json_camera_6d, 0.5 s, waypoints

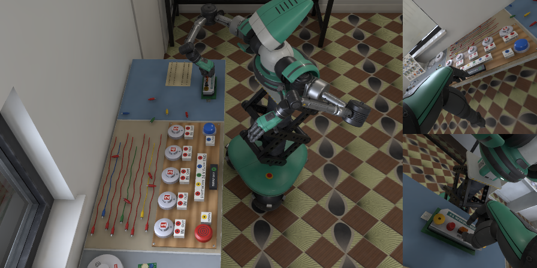R 34 -325 2190, 3 64 77, 99 5 -9, 8, tips 15 30 125, 16 62 125, 6 44 74, -10 40 66, -21 39 60. L 268 -3 1710, 4 64 76, 98 -18 10, 96, tips 15 12 123, 21 -106 124, 4 -106 125, -13 -107 122, -28 -104 102. Base. Camera 1563, -4 -64 -77
{"right": {"position": [0.034, -0.325, 2.190], "rotation": [0.097, -0.770, 0.631, 0.995, 0.053, -0.088], "gripper": 0.008, "thumb": [0.015, 0.030, 0.125], "index": [0.016, 0.062, 0.125], "middle": [0.006, 0.044, 0.074], "ring": [-0.010, 0.040, 0.066], "little": [-0.021, 0.039, 0.060]}, "left": {"position": [0.268, -0.003, 1.710], "rotation": [-0.204, -0.745, 0.635, 0.978, -0.178, 0.105], "gripper": 0.096, "thumb": [0.015, 0.012, 0.123], "index": [0.021, -0.106, 0.124], "middle": [0.004, -0.106, 0.125], "ring": [-0.013, -0.107, 0.122], "little": [-0.028, -0.104, 0.102]}, "base": [0.000, 0.000, 0.000]}

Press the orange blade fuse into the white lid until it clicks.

{"right": {"position": [0.034, -0.322, 2.194], "rotation": [0.097, -0.770, 0.631, 0.995, 0.054, -0.088], "gripper": 0.009, "thumb": [0.015, 0.030, 0.125], "index": [0.016, 0.064, 0.125], "middle": [0.005, 0.044, 0.074], "ring": [-0.010, 0.041, 0.066], "little": [-0.021, 0.039, 0.060]}, "left": {"position": [0.268, -0.003, 1.710], "rotation": [-0.204, -0.745, 0.636, 0.978, -0.178, 0.105], "gripper": 0.096, "thumb": [0.015, 0.012, 0.123], "index": [0.021, -0.106, 0.124], "middle": [0.004, -0.106, 0.125], "ring": [-0.013, -0.107, 0.122], "little": [-0.028, -0.104, 0.102]}, "base": [0.000, 0.000, 0.000]}
